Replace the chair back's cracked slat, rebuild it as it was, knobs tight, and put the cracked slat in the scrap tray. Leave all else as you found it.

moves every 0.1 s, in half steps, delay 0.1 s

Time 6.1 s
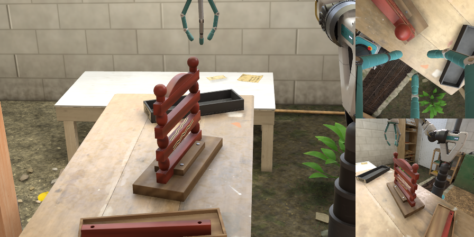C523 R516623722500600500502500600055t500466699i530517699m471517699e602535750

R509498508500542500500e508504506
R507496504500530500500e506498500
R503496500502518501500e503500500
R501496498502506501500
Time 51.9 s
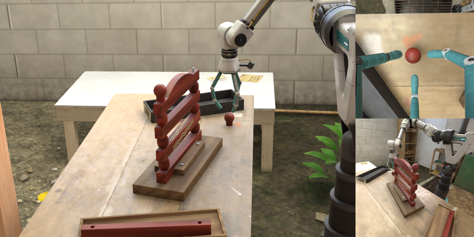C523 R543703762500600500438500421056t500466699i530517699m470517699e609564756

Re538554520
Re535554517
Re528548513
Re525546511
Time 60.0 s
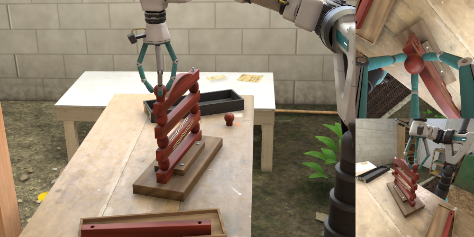C523 R482639641500600500488500599035t500477700i520511699m477513700e536575714

Rt500517493i478488490m526485489
Rt500525490i469482486m536479484
R503496497i471484487m535479485
Rm534479485
Rm533478485
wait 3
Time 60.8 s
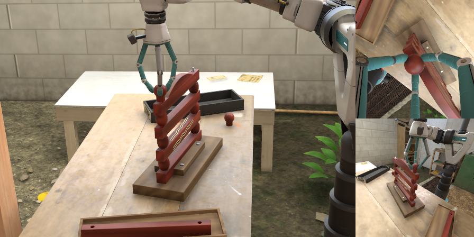C523 R482640641500600500488500599031t500479698i518510698m479513699e536575714

Ri471486488m533477485
R503494497
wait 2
R503494497500484500500
R503494497500468500500
R503494497500446500500
R505494497500430500500t500525491i470483486m537477483e500506503
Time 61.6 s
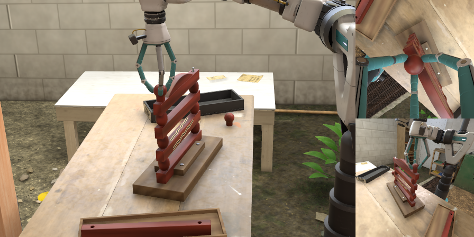C523 R482640640500600500476500597031t500479698i516511698m477511699e536575714

R505494497500412500500t500529489i469479484m544477479
R510494498500396500500t500533486i468474481m552478474
R510492498500380500500t500534485i468472480m555478472
R508492499500370500500i468472480m554478474e499516504
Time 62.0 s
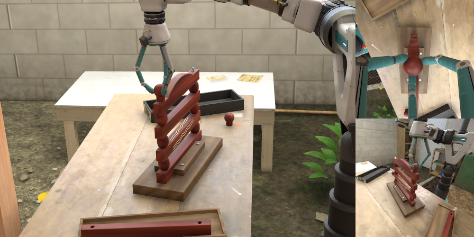C523 R482640640500600500429500571031t500479698i513512698m475509699e535577714

R507492498500364500500i464474479m552475473
R506492500500364500500i462476479m549473474
R504492498500364500500t499534486i460478478m547472474
R504492498500364500500e497518503
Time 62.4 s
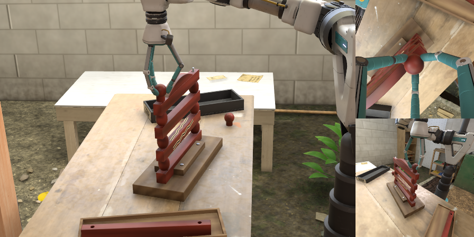C523 R483640640500600500400500507030t500479698i517508698m479513699e535580714

R504492498500364500500e499514504
R503492500500364500500e499512502
R503492500500364500500t499534486i460479479m547471474e497516500
R503492500500364500500e497516500
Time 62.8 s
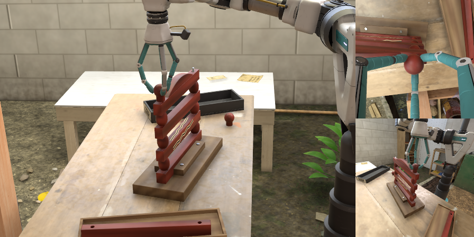C523 R483640640500600500435500424030t500479698i517509698m479513699e534583715

R503492500500364500500e497516500
R502494501500364500500e497516500
R500492500502364501500
R500492500502362501500e500498500
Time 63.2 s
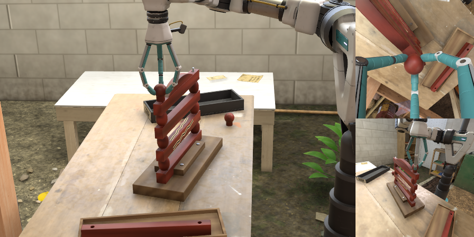C523 R483640641500600499513499401030t500479698i517509698m479512699e534586715

R498492499502362501500e501486498
R498492499500364500500t499534486i459479479m546470474e503490503
R500492497500364500500e500500500
R500492497500364500500e497510497
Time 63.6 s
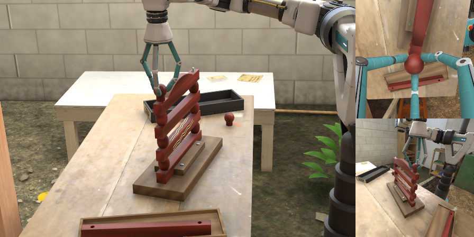C523 R483639641500600500576500435030t500479698i517509698m479513699e534585715

R498492496502364501500e497510497
R500492494502364501500t499534486i460479479m548470473e500492497
R500492494502364501500e501488498
R500492494500370500500t499526490i469483485m537477482e502496501
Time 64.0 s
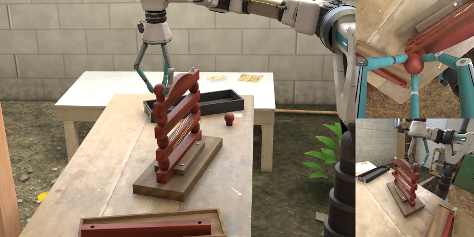C523 R482639642500600500599500513030t500479698i516510698m478512699e534586715

R502492494499408502500t500509497i489494496m513492496e502504504
R504494495499452502500t500499500i501500500m499500500
R504494495t500499500i501500500m499500500
Rt500499500i501500500m499500500
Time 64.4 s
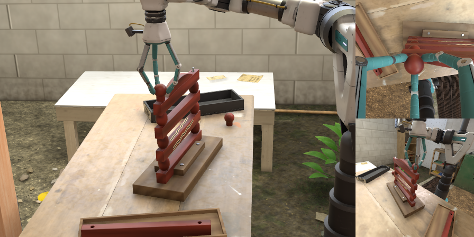C523 R482639641500600500574500567035t500477698i518511698m477513699e534585715

Rt500498500i500501500m499501500
Rt500494500i505503500m495503500
Rt500491501i509506500m494503500
Ri509505500m496502500
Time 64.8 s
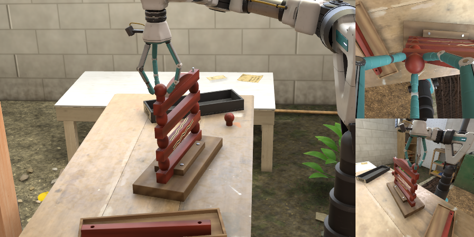C523 R482639641500600500574500568043t500472698i522513699m473515699e534585715

Ri505503501m499501500
R503500500t500499501i501500501
R503500500
R503500500
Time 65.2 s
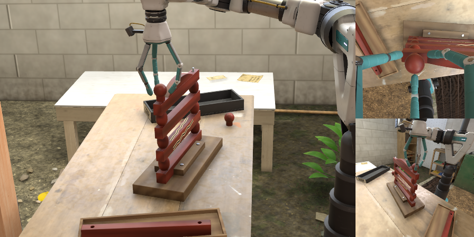C523 R482639641500600500574500568054t500467699i529517700m471517699e534585715

hold
hold
hold
R501498498500544500500
R503498497500590500500
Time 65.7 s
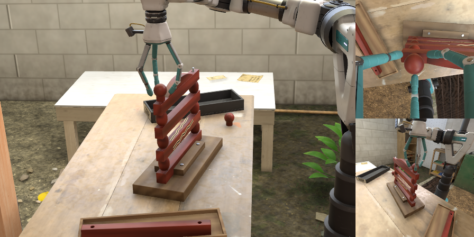C523 R482639641500600500574500567054t500467700i529517700m471517699e534585715

R503498497500622500500e505486504
R504496495500630500500
R503496497500632500500
R503496497500632500500e503486503
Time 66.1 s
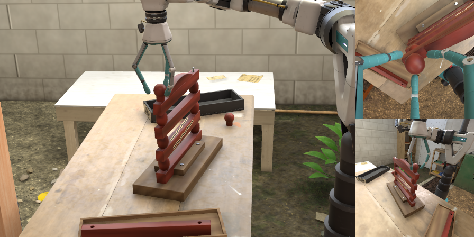C523 R482639641500600500600500502054t500467700i529517700m471517699e534584715

R504498498500632500500
R504498495500632500500
R504498498500632500500e503484500
R503498497500632500500
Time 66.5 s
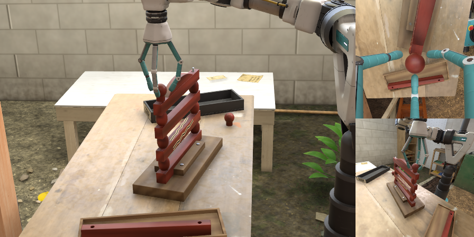C523 R483639641500600500570500429054t500467700i529517700m471517699e535581715

R501496498500634500500e504478498
R503498497500634500500
R501496498500632500500
R503498497500632500500e506486502
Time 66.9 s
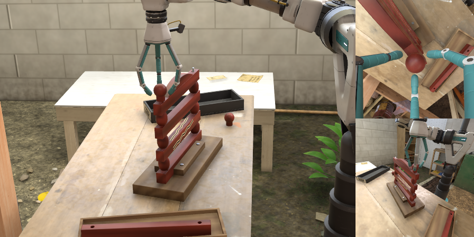C523 R482639641500600500496500400054t500467700i529517700m471517699e536577715

R503496497500632500500
R503498497500632500500e509478502
R503498497500632500500
R501498498500632500500
